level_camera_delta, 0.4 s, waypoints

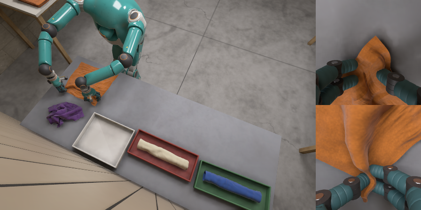R -689 1101 631, 0 100 0, 35 0 -94, 0, tips 0 -6 143, 12 7 144, -12 8 144. L -445 1101 540, 1 100 -1, -93 0 -36, 23, tips 0 19 143, 12 -22 145, -12 -21 145. Base. Camera 1116, 2 91 42, 100 -2 0

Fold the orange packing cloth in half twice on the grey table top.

R499503500500500500500t500509495i500493497m500492497 L501505499500500500512t500508503i500497503m500496503 B500500500
